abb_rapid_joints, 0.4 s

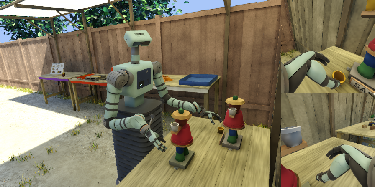R joints -13 9 10 127 20 -61 90, 416 -341 173, 67 38 -64, 50 -87 0, 57, tips 12 4 105, 18 74 106, 3 74 105. L joints 11 13 -10 87 -11 -46 120, 554 258 75, 68 -39 -62, -50 -86 0, 58, tips 13 -4 105, 18 -75 106, 4 -75 105. Torso joints 293. Base. Camera 846 -1110 728, -56 78 -28, 82 56 -8
T_ROB_R: MoveAbsJ [-12.7,8.9,10.1,126.6,20.4,-61.4,89.5], vmax, fine, tool0;
T_ROB_R: g_MoveTo 56.6;
T_ROB_R: Set_thumb [12.5,4.4,104.6];
T_ROB_R: Set_index [18.3,73.5,105.6];
T_ROB_R: Set_middle [3.0,73.8,105.2];
T_ROB_L: MoveAbsJ [10.5,13.3,-10.3,87.2,-11.2,-45.7,120.3], vmax, fine, tool0;
T_ROB_L: g_MoveTo 58.3;
T_ROB_L: Set_thumb [12.9,-4.2,104.8];
T_ROB_L: Set_index [17.9,-75.3,105.6];
T_ROB_L: Set_middle [3.7,-74.9,105.2];
Set_torso [292.9];
Set_base [0.0,0.0,0.0];

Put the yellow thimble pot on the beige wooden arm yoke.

T_ROB_R: g_MoveTo 57.1;
T_ROB_R: Set_thumb [12.6,4.5,104.7];
T_ROB_R: Set_index [18.2,73.7,105.6];
T_ROB_R: Set_middle [3.0,74.0,105.3];
T_ROB_L: MoveAbsJ [11.8,12.3,-10.1,84.2,-13.4,-44.1,121.1], vmax, fine, tool0;
T_ROB_L: Set_thumb [12.9,-3.9,104.8];
T_ROB_L: Set_index [17.5,-75.3,105.5];
T_ROB_L: Set_middle [3.7,-75.5,105.8];
